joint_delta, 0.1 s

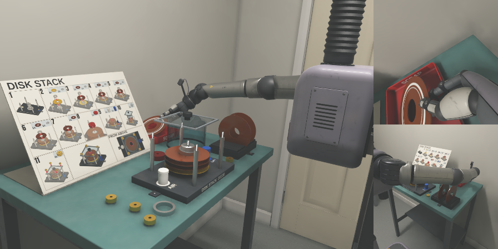R joints 79 41 90 45 127 44 -124, 698 -215 65, 22 90 -38, 67 -43 -61, 0, tips 22 33 104, 19 44 106, 4 30 97, -8 36 47. Torso joints 767. Base. Camera -45 757 388, 52 -81 -27, -83 -55 5

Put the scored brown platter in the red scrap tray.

R492496503493503497491500t495514494i499494498m500499499r500500500 B500500500
